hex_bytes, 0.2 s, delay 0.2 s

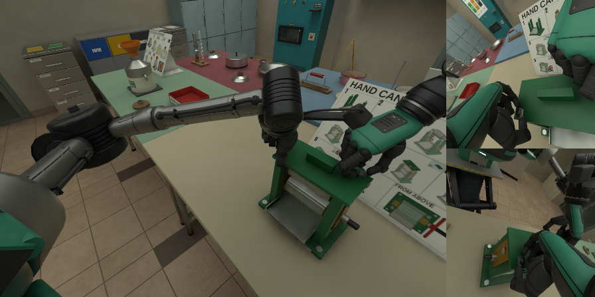R 263 315 274, -1 100 0, -99 -1 -14, 13, tips 17 27 107, 17 67 108, 6 43 74, -10 40 66, -21 39 60. L 121 314 340, 1 100 0, -31 0 -95, 12, tips 18 -28 106, 17 -67 108, 6 -43 74, -10 -40 66, -22 -39 59. Base. Head 26 33. Camera 1306, -3 64 77, 100 5 0

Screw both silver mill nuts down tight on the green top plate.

800800800800800800F138008418008097B9803800800800800800800800800800800800800800800800F268087BF7FF80E83B801800800800800800800800800800800800800800800
